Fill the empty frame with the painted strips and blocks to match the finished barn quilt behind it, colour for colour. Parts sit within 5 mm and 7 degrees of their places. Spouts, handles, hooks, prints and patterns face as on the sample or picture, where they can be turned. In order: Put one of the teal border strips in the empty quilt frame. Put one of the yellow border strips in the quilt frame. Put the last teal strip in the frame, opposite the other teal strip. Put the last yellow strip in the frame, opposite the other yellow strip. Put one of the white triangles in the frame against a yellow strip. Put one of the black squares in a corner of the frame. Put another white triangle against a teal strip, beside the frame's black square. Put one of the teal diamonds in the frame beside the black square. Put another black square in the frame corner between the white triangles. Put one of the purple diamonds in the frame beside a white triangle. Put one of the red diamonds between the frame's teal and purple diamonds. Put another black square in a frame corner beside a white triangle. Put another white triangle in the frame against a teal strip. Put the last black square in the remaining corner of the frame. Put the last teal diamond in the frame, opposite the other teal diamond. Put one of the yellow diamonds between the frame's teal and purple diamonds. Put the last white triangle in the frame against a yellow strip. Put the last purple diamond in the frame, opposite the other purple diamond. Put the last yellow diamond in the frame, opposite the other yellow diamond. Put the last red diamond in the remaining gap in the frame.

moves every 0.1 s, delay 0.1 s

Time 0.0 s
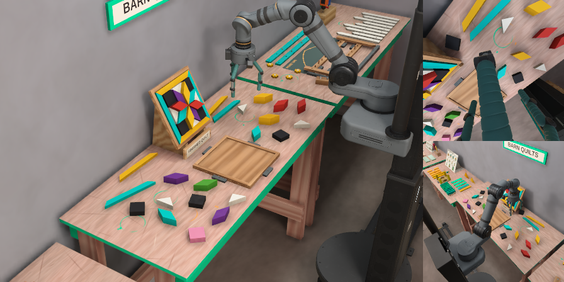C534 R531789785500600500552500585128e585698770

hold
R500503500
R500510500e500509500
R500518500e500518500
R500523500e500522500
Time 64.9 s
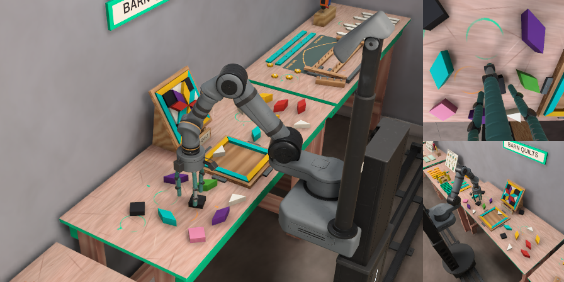C534 R481833665500600499470500595078e516712658

R500504500
hold
hold
R500500500
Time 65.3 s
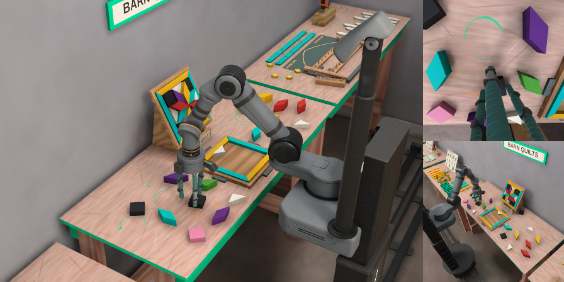C534 R482835665500600500471500596063e515713659

hold
R500500500500500500493
R500500500500500500504
hold
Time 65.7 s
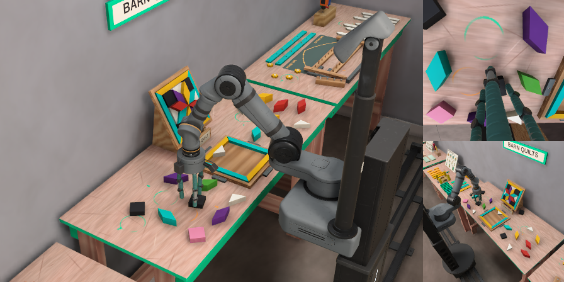C534 R482835665500600500470500596062e515713659

hold
R500495500
R500489500
R500480500
R501474501
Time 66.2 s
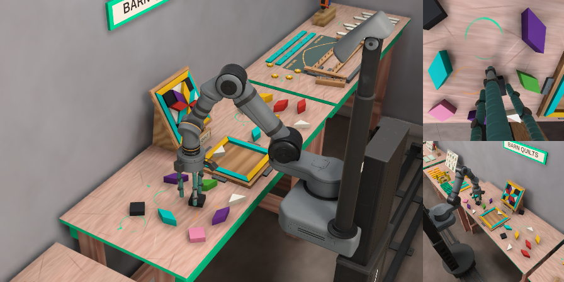C534 R482833665500600500470500596062e516711658

R506476506500501500500
R513482513500503500500
R523489524500505500500
R531493532500506499500
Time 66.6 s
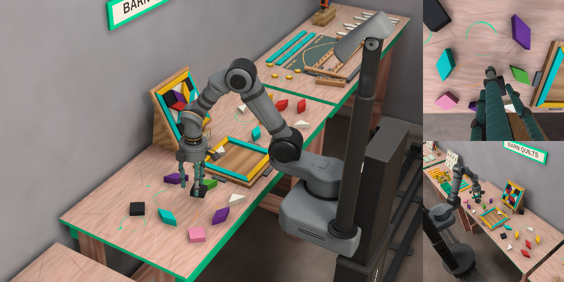C534 R484823668499600500472500596062e524706659

R535496536500507499500
R536498537500508499500
R537500537500508500500
R537501537500507500500
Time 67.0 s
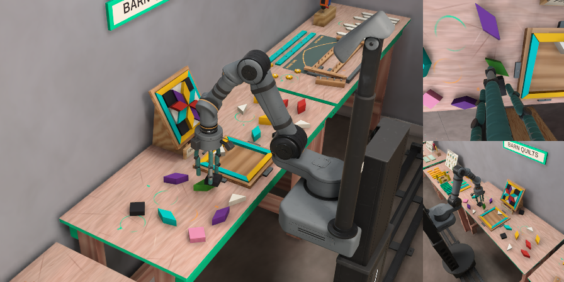C534 R499821682500600500482500598062e534703667

R537501538500507499500
R537501538500508499500
R534503535500507499500
R531505532501506499500
